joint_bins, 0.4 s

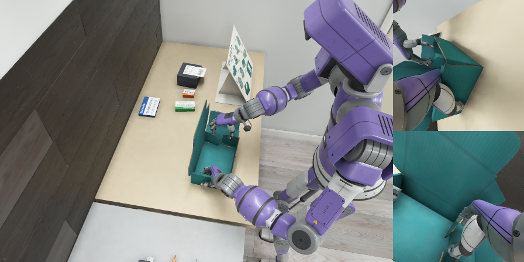R joints 22 33 -40 118 0 -79 57, 407 -147 83, 5 0 -100, 99 -16 5, 57, tips 15 11 124, 21 83 126, 4 83 125, -12 84 122. L joints 25 30 -40 94 49 -40 -84, 453 75 22, 66 1 -75, 9 99 10, 4, tips 13 -37 124, 20 -57 124, 4 -56 124, -13 -55 121. Torso joints 525. Base. Camera 389 756 1147, 9 -65 -76, -99 -16 1

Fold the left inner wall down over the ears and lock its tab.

128 128 128 128 128 128 128 150 128 128 128 128 128 128 128 128 128 128 128 128 128 128 128 128 128 128 128 26 126 142 132 128 121 130 128 123 129 128 124 128 128 128 128 128
